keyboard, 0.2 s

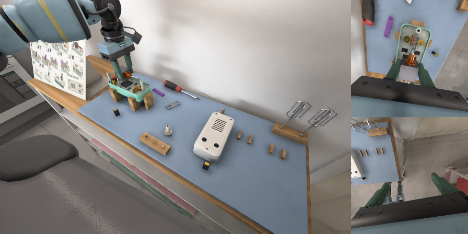R 445 129 47, -1 100 0, 91 0 -42, 110. L -197 280 486, 0 100 0, -52 0 -85, 44. Base. Head 25 48. Camera 426, 0 74 67, 100 0 0

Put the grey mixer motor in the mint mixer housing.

L> f8 x8
